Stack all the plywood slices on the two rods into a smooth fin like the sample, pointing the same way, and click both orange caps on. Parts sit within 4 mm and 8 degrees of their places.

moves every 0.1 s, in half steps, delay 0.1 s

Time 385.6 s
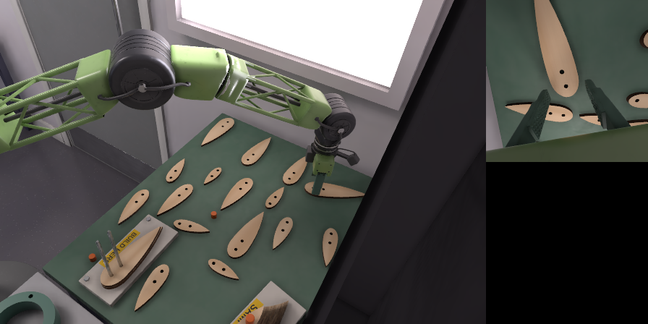C544 R559700437500600500487500401063e451598419

hold
hold
R501514498
R501526498
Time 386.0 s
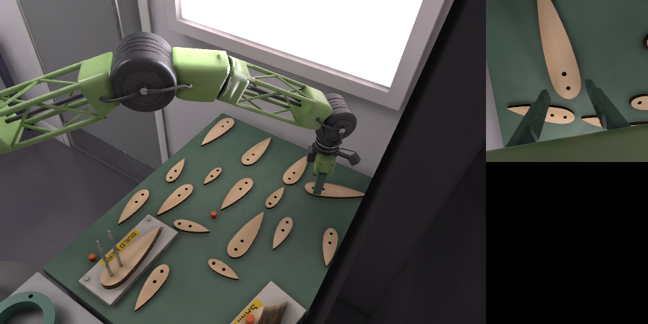C544 R559700437500600500487500401063e451599419

R501530498
R500520500
R500512500
R500510500
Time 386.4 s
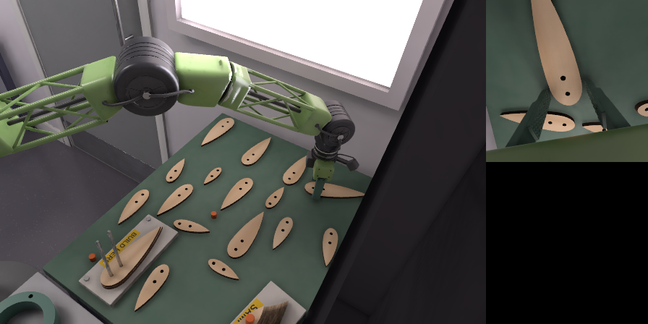C544 R559705437500600500487500401063e452602419

R500506500
hold
hold
R500500500500502500488
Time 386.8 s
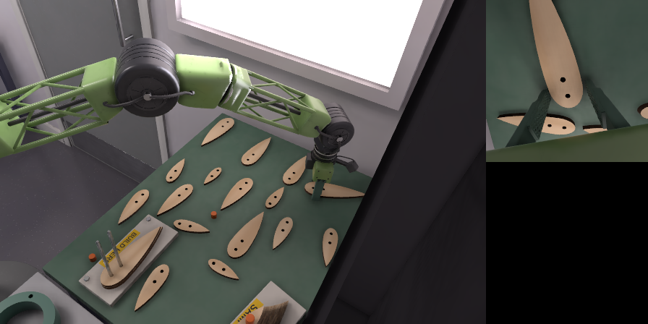C544 R559707437500600500487500401063e452602419

hold
R500500500500500500500
hold
R498498499
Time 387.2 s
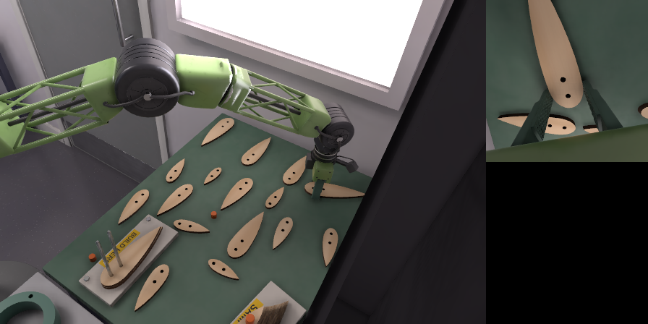C544 R559707437500600500487500401054e452602419

R484484492500500500496
R467468481
R442454467
R424456458
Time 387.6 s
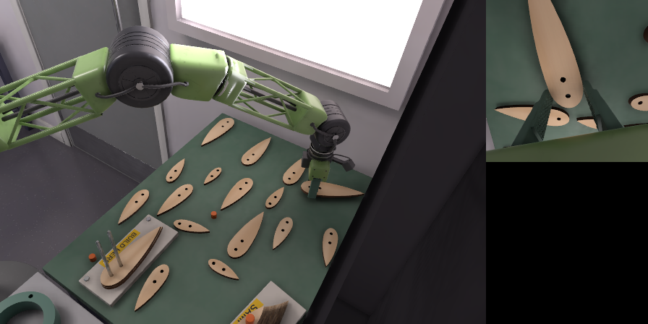C544 R554702434501600500487500401053e450596418

R414456450
R410456449
R410458449
R410456451
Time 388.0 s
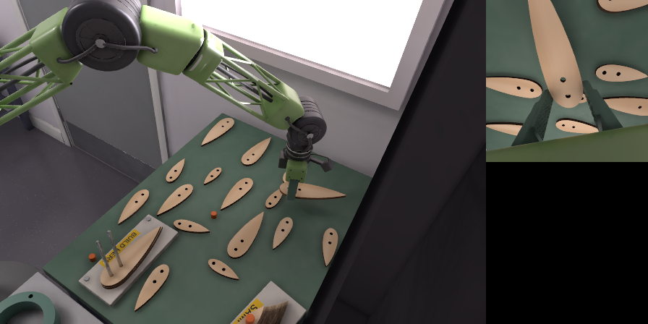C544 R536693424501600500487500401053e439572412

R410458449
R410460449
R410460449
R409460448
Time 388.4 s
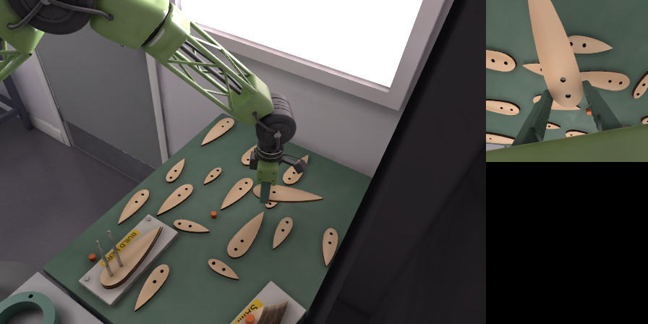C544 R516685413501600500487500401053e427552405

R409460446499496502500
R411462447499490502500
R410464449499478502500
R409464446499468502500
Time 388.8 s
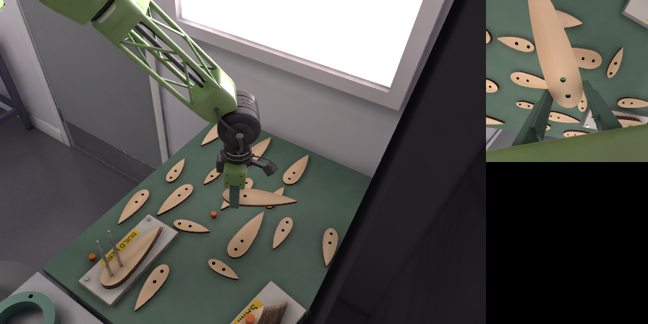C544 R497677402501600500492500400053e413537398

R409464446499462502500
R409466446499458502500
R410466444499456502500
R410468444499454502500
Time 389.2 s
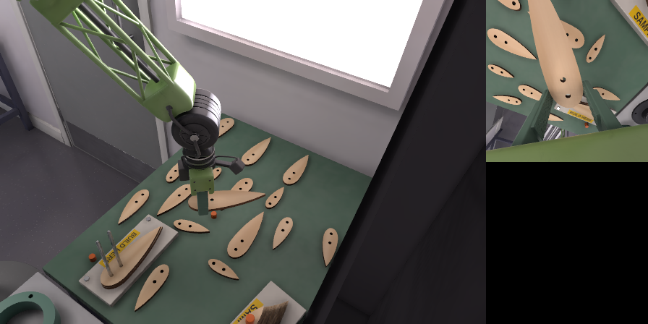C544 R477669390501600500521500402053e399524392

R410470444499452502500
R410470444500450500500
R410472444500452500500
R408474443499454502500
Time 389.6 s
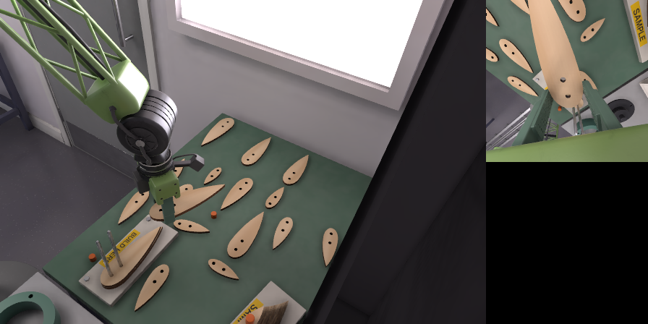C544 R458663378501600500554500416053e384513385

R410480444499456502500
R413484447499460502500
R424494454499468502500
R438506461499476502500
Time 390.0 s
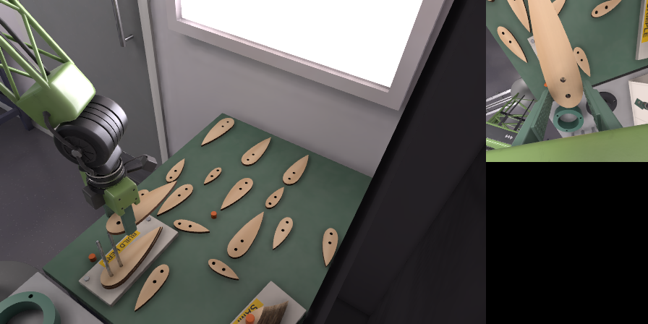C544 R439659367500600500578500437053e370505379

R457518473500484500500
R474522484500488500500
R488516493
hold
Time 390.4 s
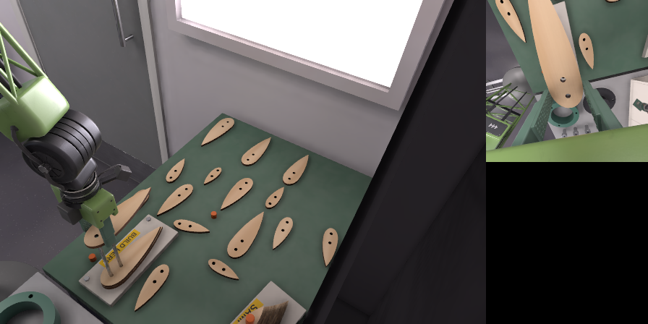C544 R430662362500600500584500447053e366504376

hold
hold
R500504500500502500500
R500508500
R501512498500502500500
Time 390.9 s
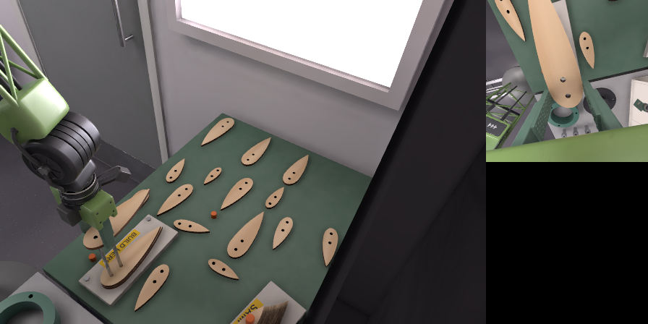C544 R430663362500600500584500446053e367504375

R500512500
R500514500
R500516500
R500520500494500504500
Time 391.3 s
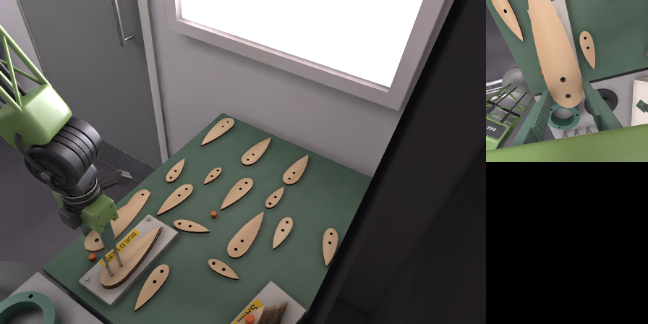C544 R430666362500600500584500445053e369505375

R498524499488500508500
R499528497480500514500
R500528496472500517500
R499528497469500518500
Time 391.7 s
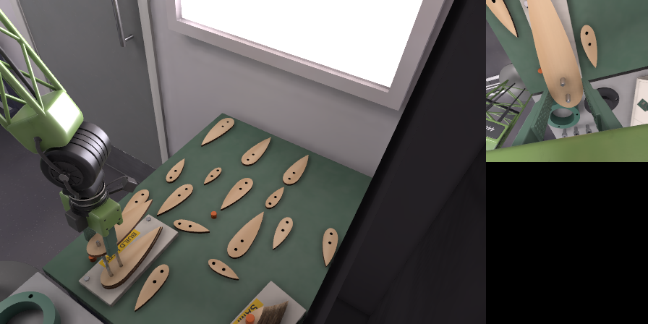C544 R430671361494600492584500445054e375508377

R499528497469500518500
R499528497471500519500
R499530497471500519500
R499530497469500518500
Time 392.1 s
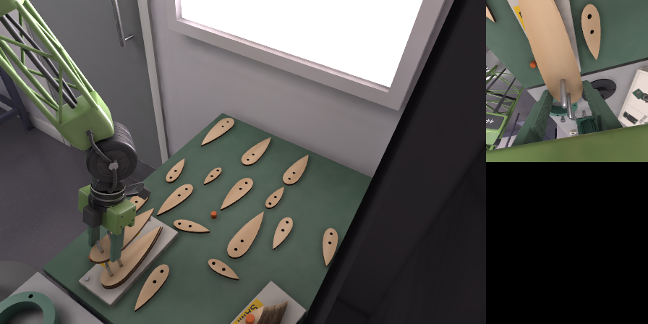C544 R430676361481594471584500445054e387515384

R499528497469500520500
R501528498469500520500
R501528498469500518500
R501530498471498519500
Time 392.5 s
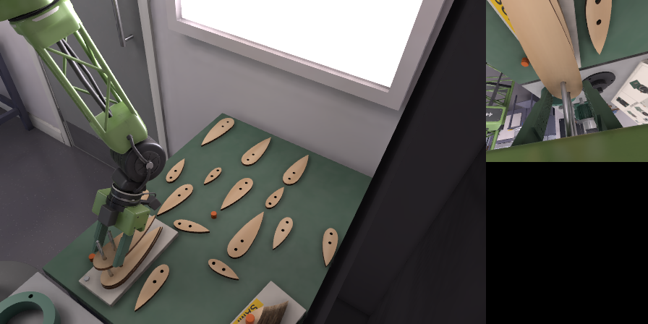C544 R429682360468581451584500445054e402526392

R500532500471498519500
R500532500471500519500
R500530500475500516500
R500532500492500505500
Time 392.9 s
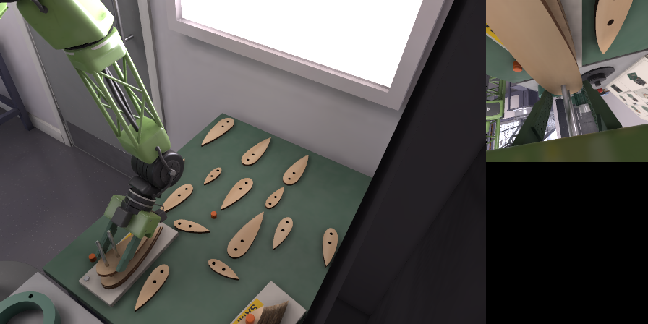C544 R429688360458563435584500445053e416540399

R500534500508500495500
R500528500512500492500
R500520500
hold
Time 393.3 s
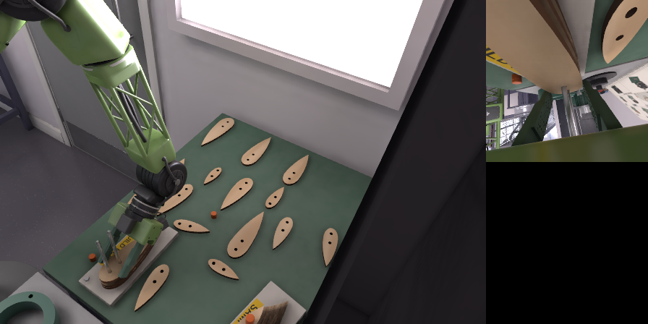C544 R429695360458563434584499446053e421545400

R500502500
hold
hold
R500500500502500501515
R500500500502500501508
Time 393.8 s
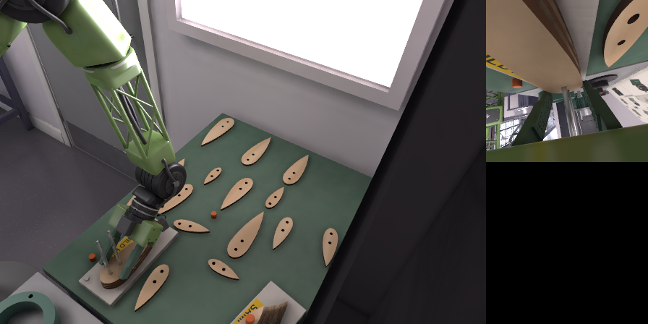C544 R429696360458563435584499446053e422546399

hold
hold
R505492508
R515478527
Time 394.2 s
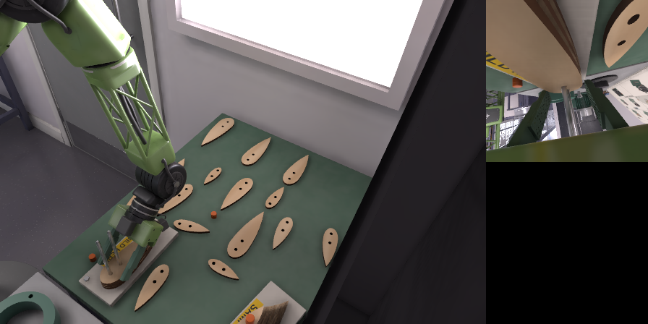C544 R429696360458564435584500446061e422545399

R527472553
R539476577500502500500
R546486593
R548492600500502500500
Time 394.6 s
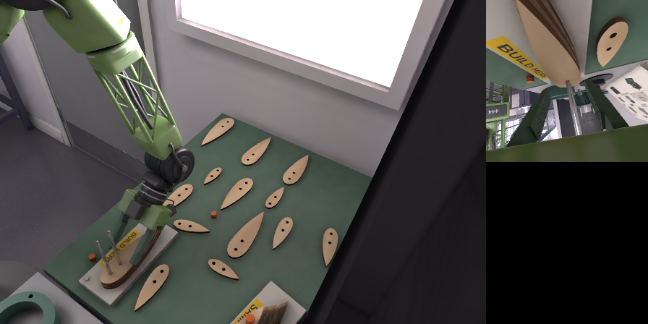C544 R435691371458564436584500445061e419543407

R547496601503502497500
R548500604509502493500
R550502605517502489500
R551502607524504483500
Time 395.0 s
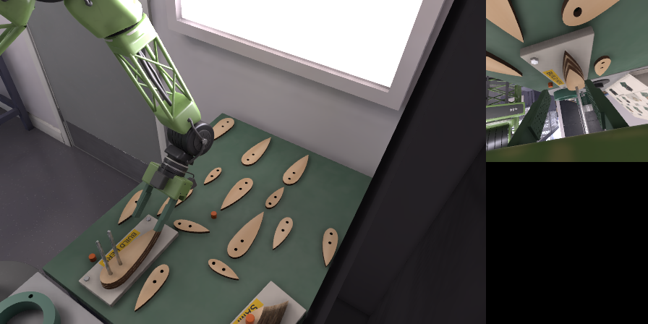C544 R445690392458567438583500444061e419546420

R551502607529504481500
R551504607532502478500
R552506605532502478500
R551506603533502476500
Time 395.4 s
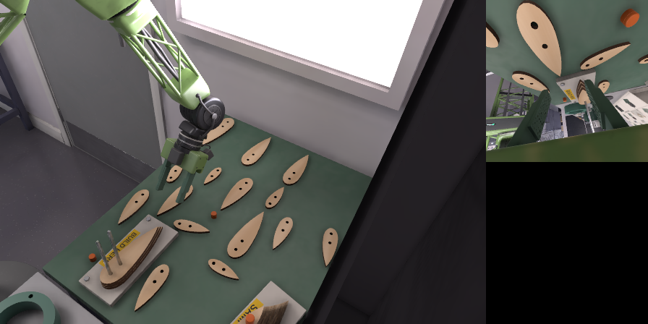C544 R456691416467582453582500442061e415543428

R551506603533502476500
R551506603533504476500
R552506605533504476500
R553508608533502476500
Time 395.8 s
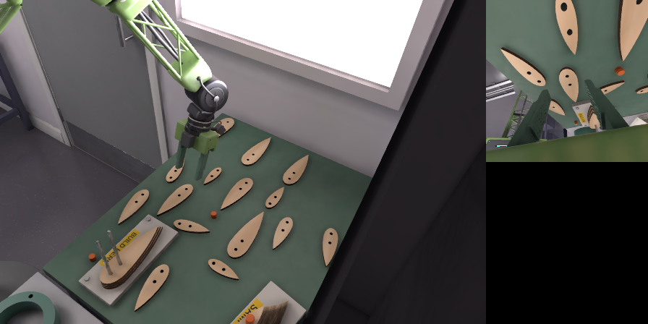C544 R467692438481594473580500441061e411541432

R551508607530502477500
R549508600527502480500
R544510587520502486500
R537514572512502490500
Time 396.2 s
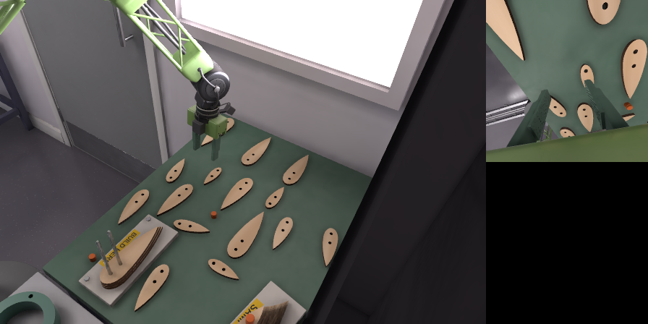C544 R478693461496600494579500439061e410542438

R525514548507500494500
hold
hold
R501500498
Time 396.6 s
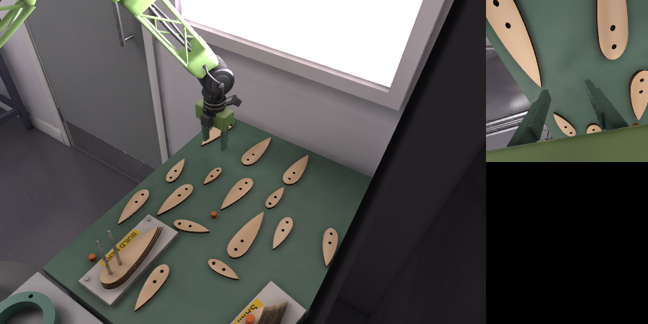C544 R483695472500600499579500439061e412546442

hold
R500500500 B500500505
B500500517
B500500529
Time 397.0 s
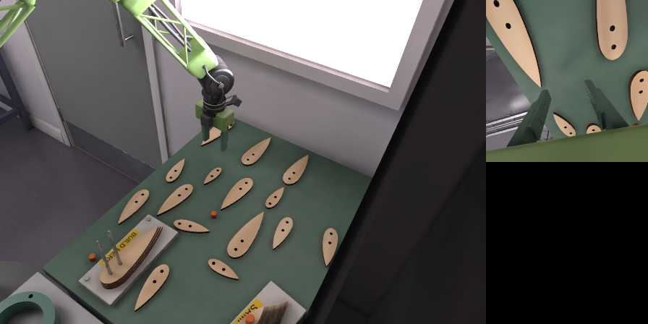C544 R483695472500600500580500439061e412546443

B500500530
B500500518
hold
hold
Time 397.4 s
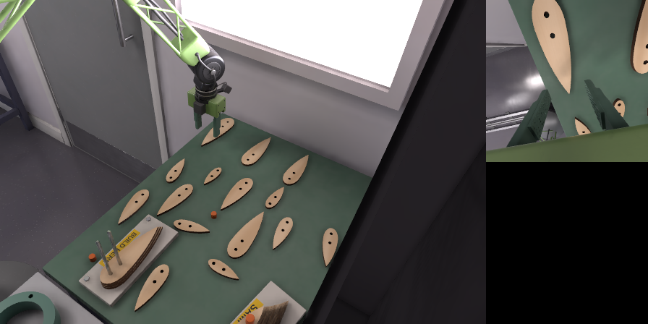C544 R476695488500600499584499445061e407546453

hold
hold
R510496514
R519494533
